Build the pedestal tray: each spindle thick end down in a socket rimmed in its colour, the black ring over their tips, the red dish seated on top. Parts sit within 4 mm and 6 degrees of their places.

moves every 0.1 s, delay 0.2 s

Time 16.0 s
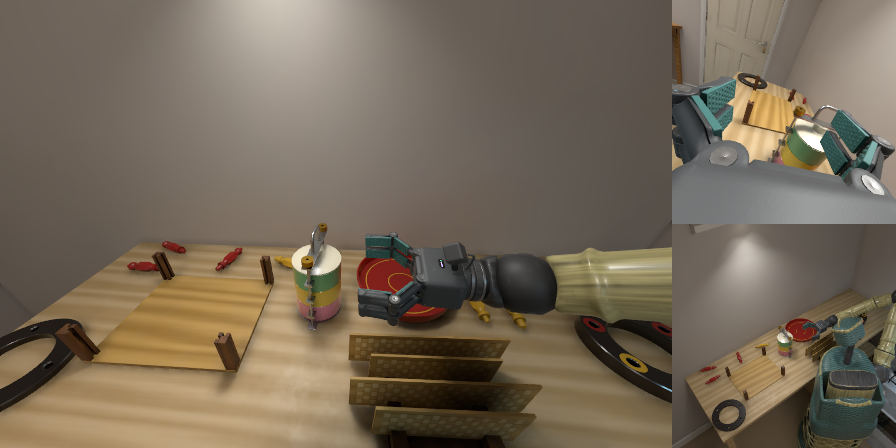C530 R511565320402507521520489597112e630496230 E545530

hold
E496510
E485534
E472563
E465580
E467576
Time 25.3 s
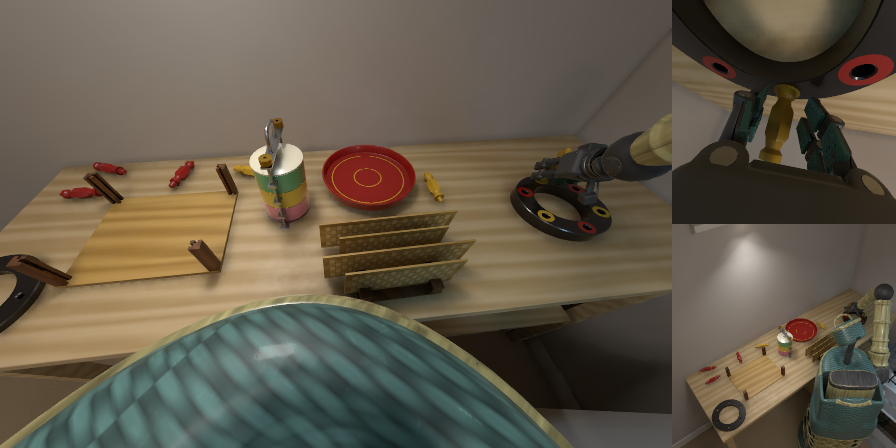C552 R649602372524570567406500534049e593471266 E535552

R496475491502503504500
R489463491504511513500
R482459493506519522500
R473468495507522527500
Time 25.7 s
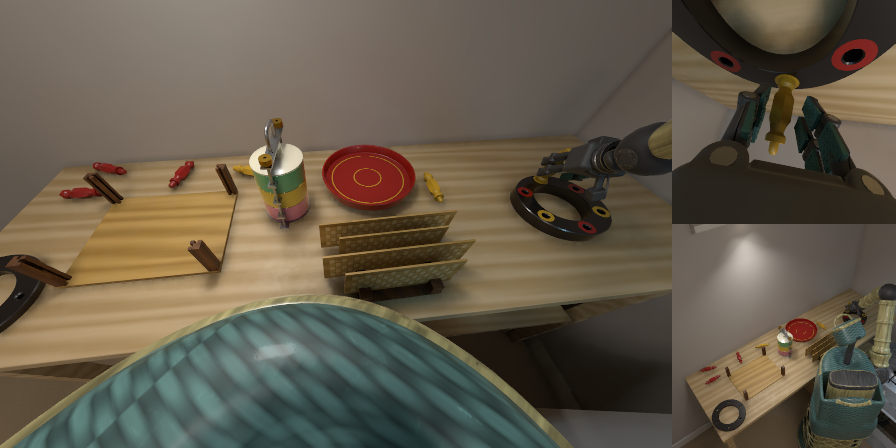C552 R647592369523570568409490541043e597466254 E535552

R465480498507523529500
R462490500507524529500
R462497501506524529500
R463502501506524530500
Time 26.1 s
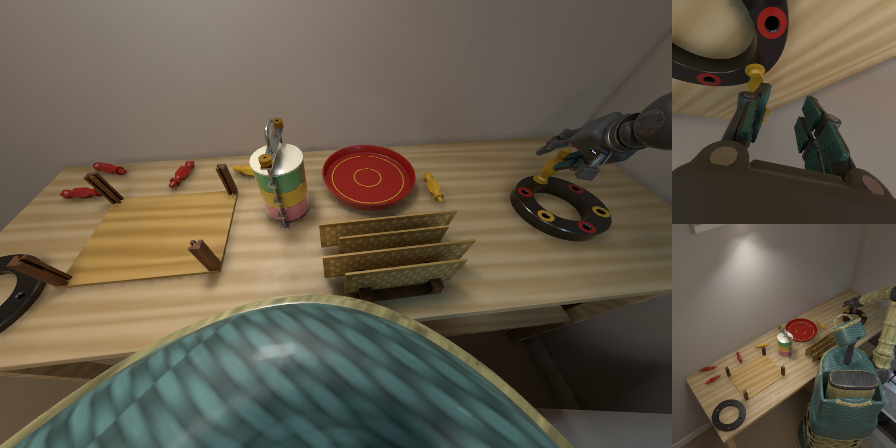C552 R633582367517571568441452565043e598462242 E535552

R466505501506525530500
R467507500505525530500
R467507501504524529500
R468508501503524529500
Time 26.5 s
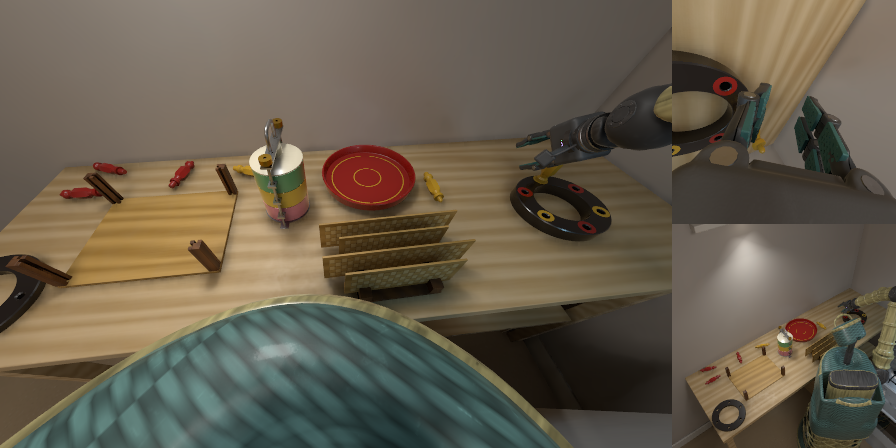C552 R618584368511571569494431572043e595460242 E535552

R468509501503524530500
R467510501503524530500
R467510501502524530500
R466511501501524530500
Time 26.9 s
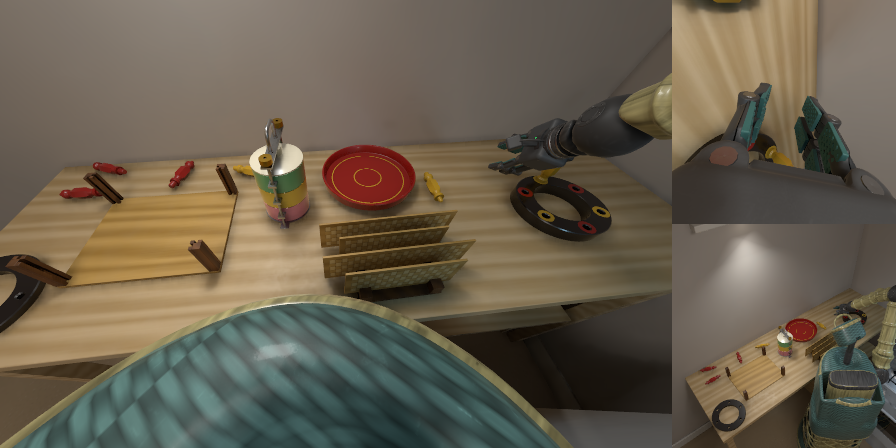C552 R604587368504572570550438561043e596461244 E535552

R464513501501524529500e510507508
R463514502500523529500e511509510
R462514502500521528500
R464514501499519524500
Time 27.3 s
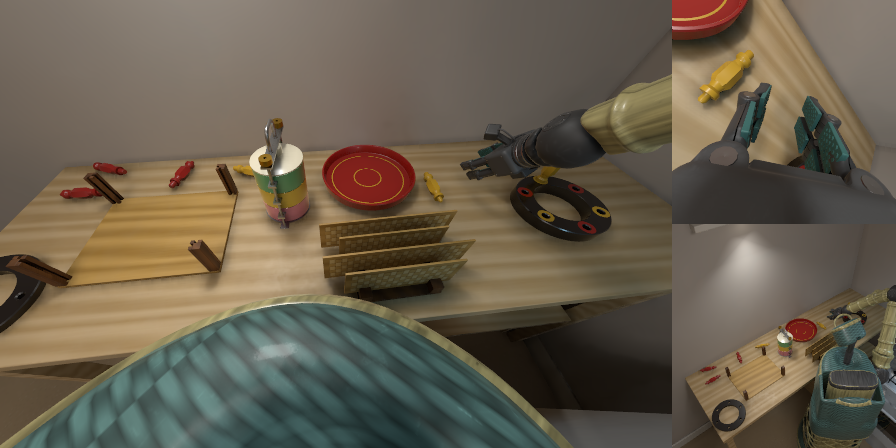C552 R589593369498571570589469534043e599464247 E535552

R469512501499515519500
R475508501500510513500
R483504500500506508500
R492501499
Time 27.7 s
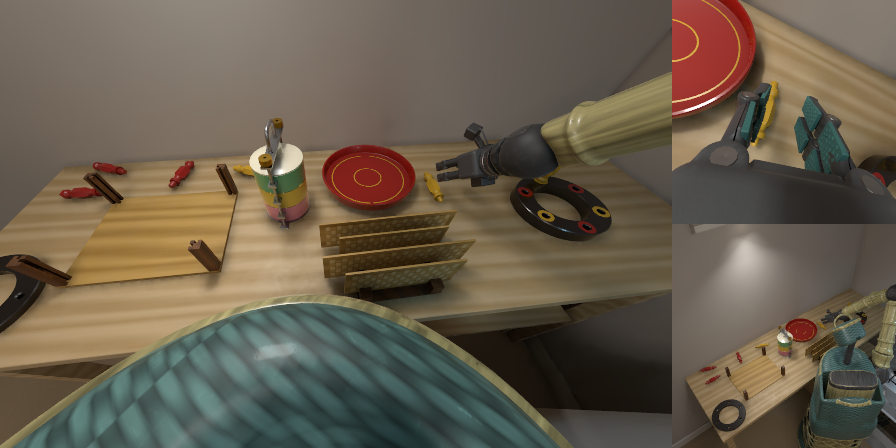C552 R575598369494571570599497512043e605469252 E535552

hold
hold
hold
R499510508
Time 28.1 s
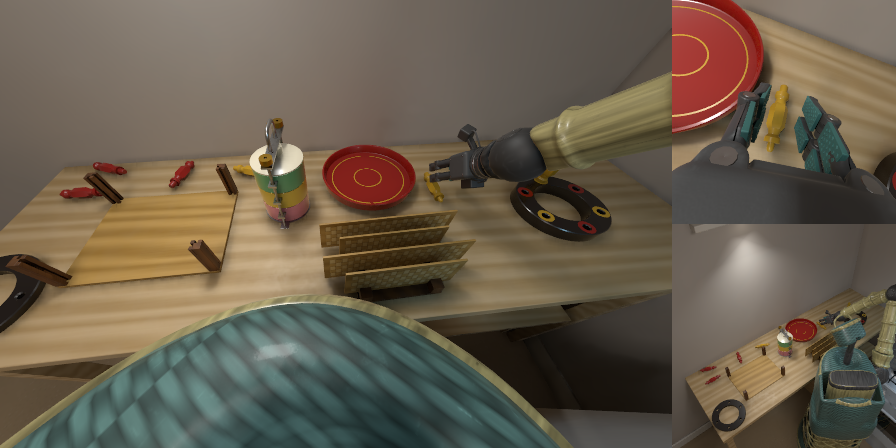C552 R573598369493571570600500510043e605469252 E535552

R497519515
R498525514
R499523507
R499517502
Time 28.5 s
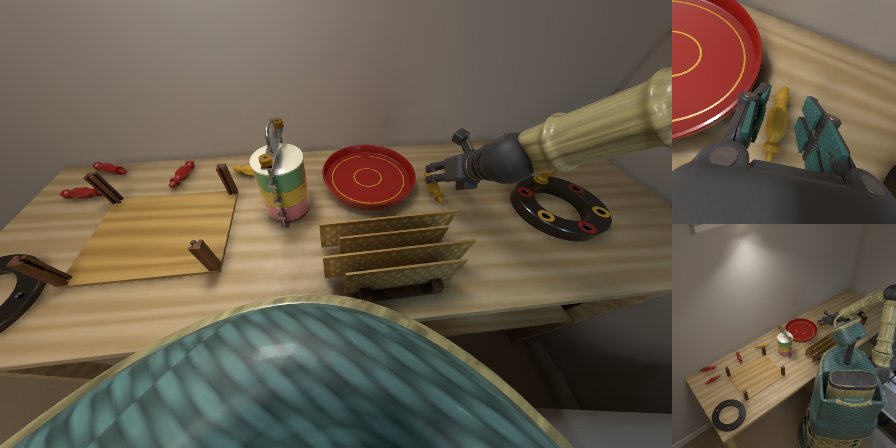C552 R573605373493571570600500510043e608475259 E535552

R499513501500499500460
R499507501500500500460
R500502500500500500460
R499500499500500500490
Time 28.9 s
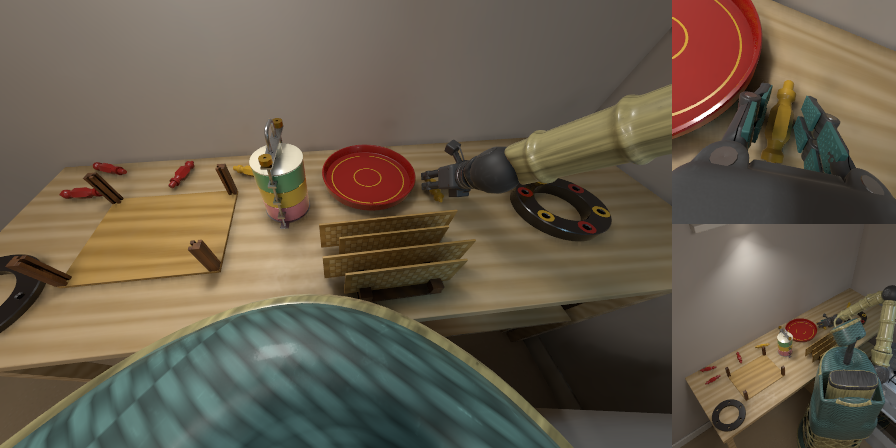C552 R572611374493571570599500510032e612480264 E535552

R500498499500500500490
R504488499500498498490
R510477497500496495500
R526474491500491487500
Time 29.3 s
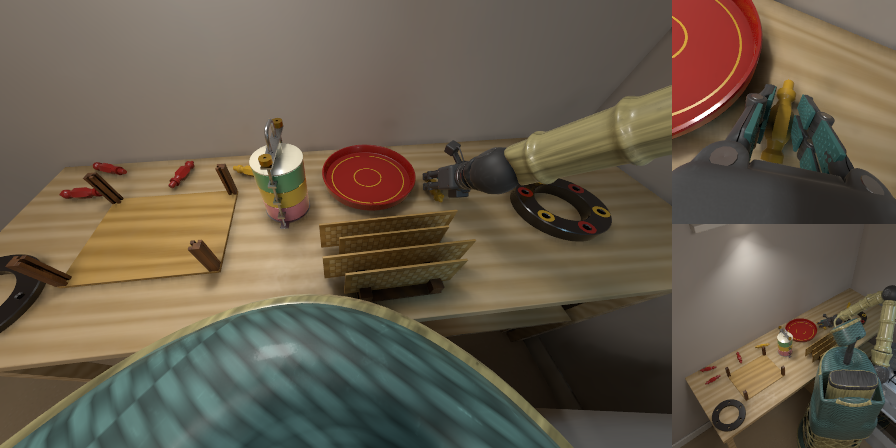C552 R573609374493571570599499512031e611479262 E535552

R542478485500485478500
R550482483499481473500
R549485484498480471500
R545487485497479470500
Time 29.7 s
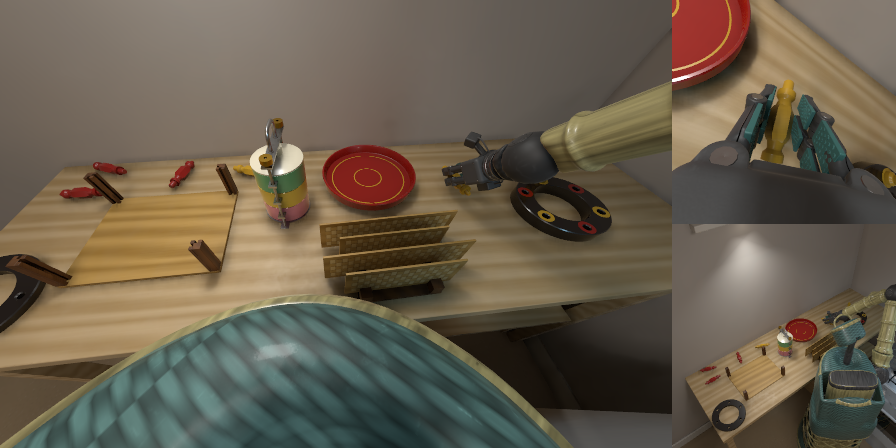C552 R588600369499572569591472531031e603468251 E535552

R543488486496478470500
R542489486495478470500
R541490487495478470500
R539490487494477470500
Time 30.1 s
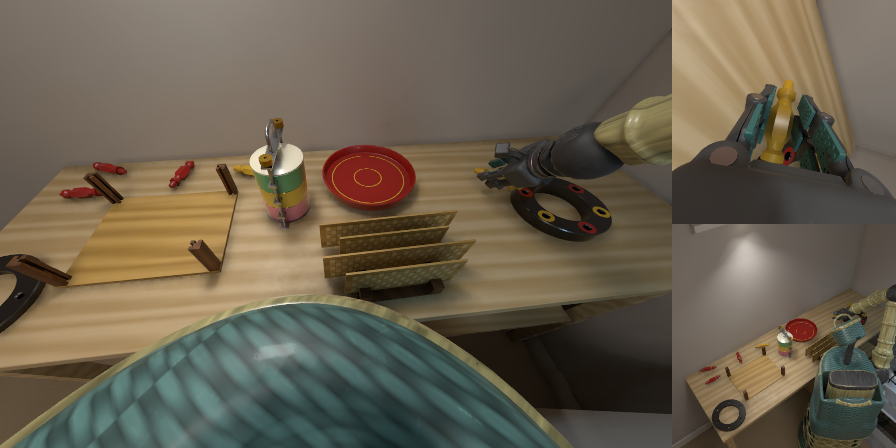C552 R607594362508574567556441558031e595462246 E535552

R539491487493477470500
R539492487492478470500
R539492487492478471500
R539492487491478471500
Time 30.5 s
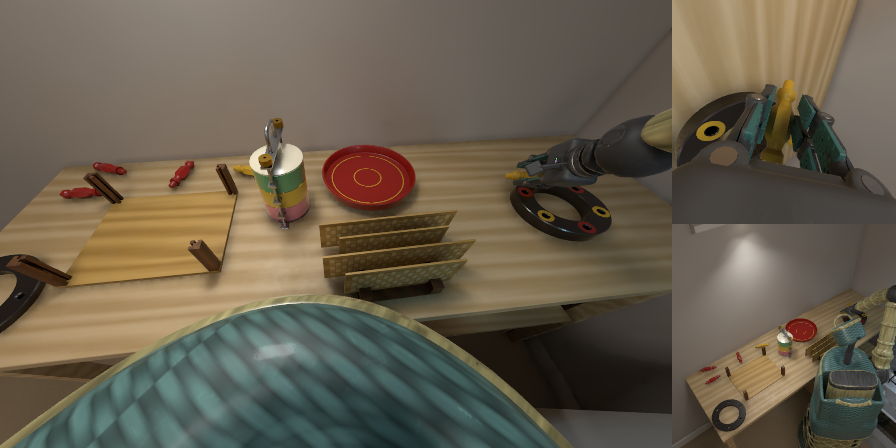C552 R625591357519574564504434575031e589459243 E535552

R541493486490478472500
R542494485489478472500
R544496485488479472500e491500508
R546499484488480474500e494502512
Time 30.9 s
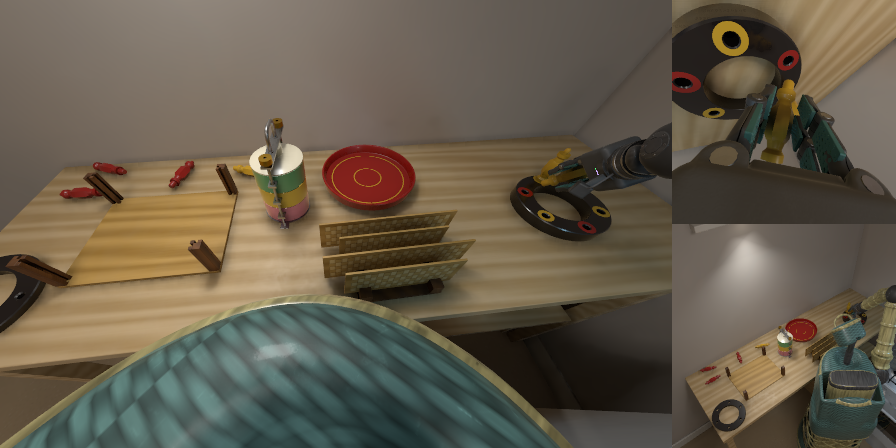C552 R642588350529573562453454576031e587458242 E535552

R547501485488481476500
R543505486490484480500
R536508488492489485500
R524508491495493490500
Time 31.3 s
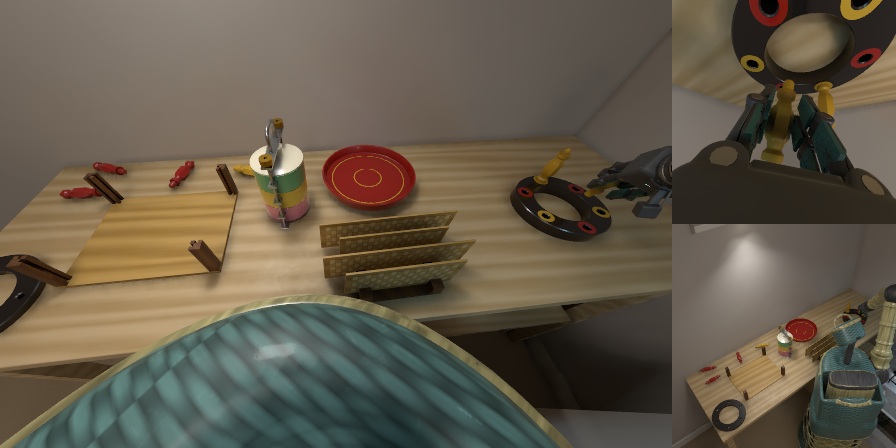C552 R662588344537572559423488563031e589459246 E535552

R514506495497496494500
R507503498499498497500
hold
hold
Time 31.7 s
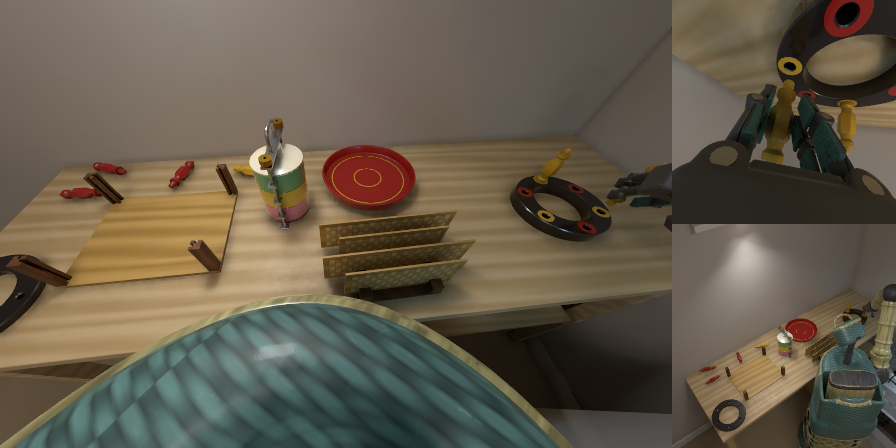C552 R670591341540571558418500557031e590461250 E535552

hold
hold
hold
R499507499501500499500
R499513499502500499500
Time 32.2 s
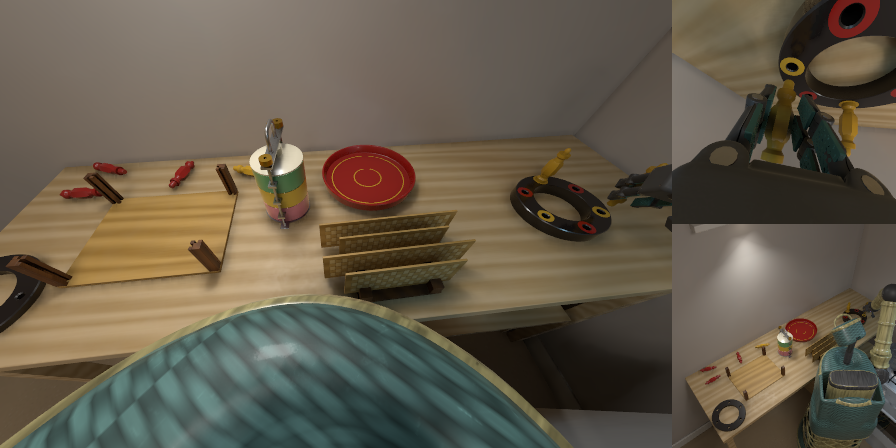C552 R670591341540571558418500557031e589462250 E535552

R499515500
R500513500
R500513499
R500513500
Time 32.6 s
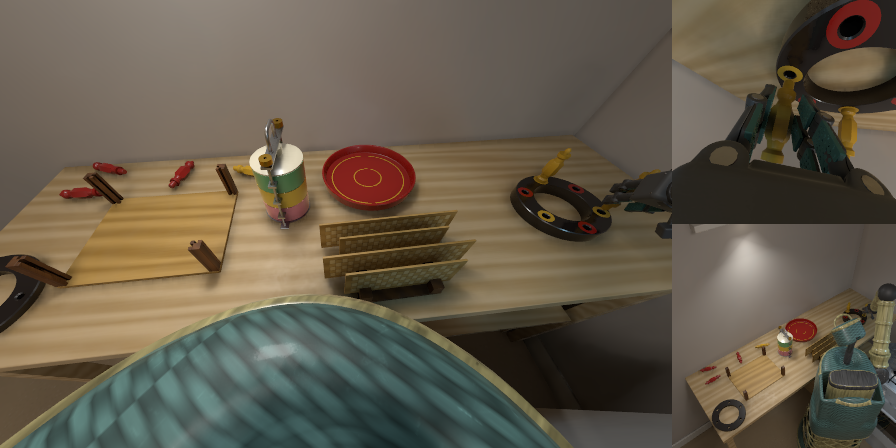C552 R670596341540569560418499557031e587464258 E535552

R500512501
R499510501
R499505500
hold
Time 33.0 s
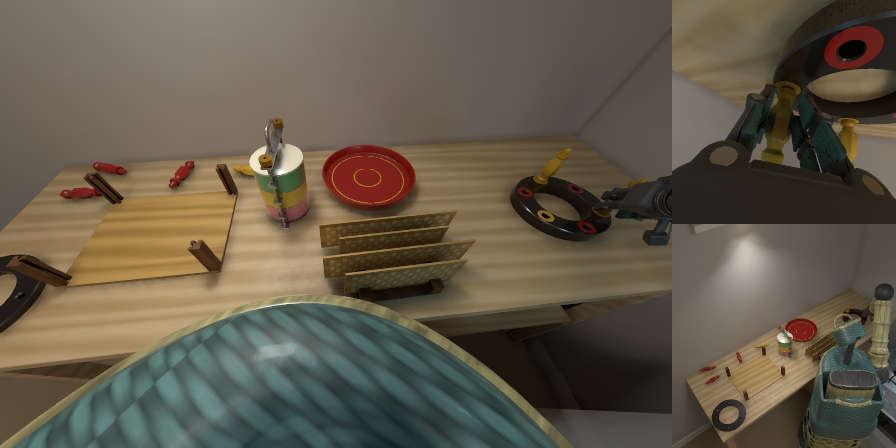C552 R670602341541569559418499557031e587467264 E535552

hold
R500501500500500501518
hold
hold
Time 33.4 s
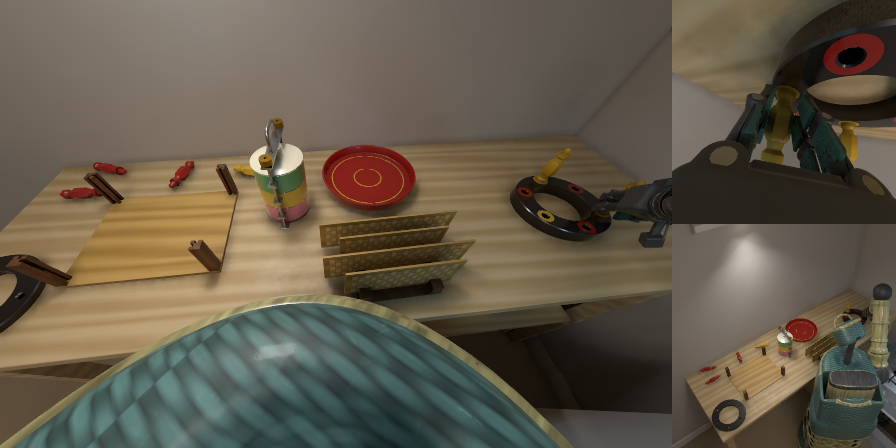C552 R670602341541569560418499557032e586467264 E535552

hold
R498495499
R496487495
R494476490
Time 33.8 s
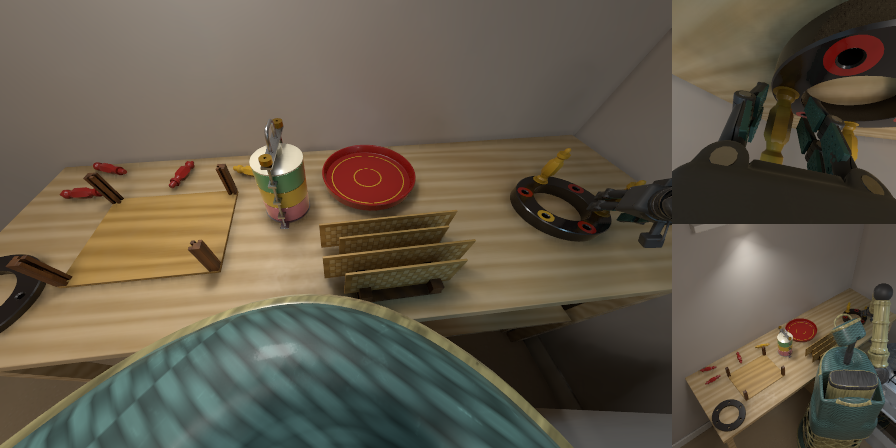C552 R670602341540569560418499557050e587467263 E535552

R491466487
R491464487e493480459
R494468491
R496476494
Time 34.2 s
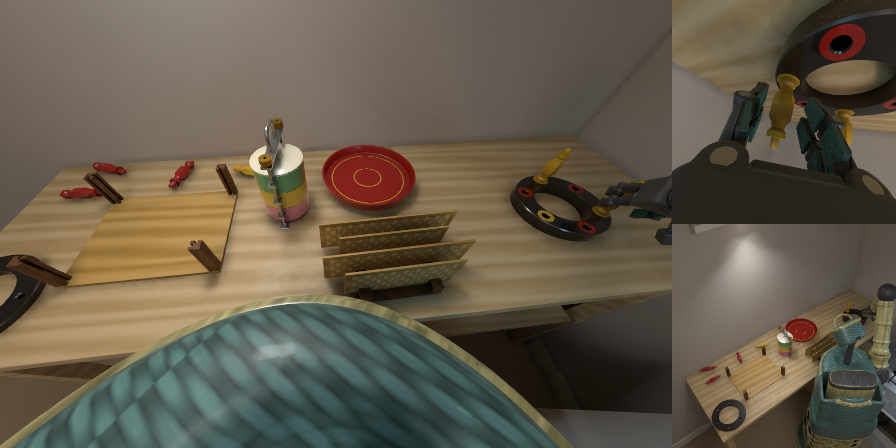C552 R667591336540569560418499557050e584459249 E535552

R497485495
R497492496
hold
hold
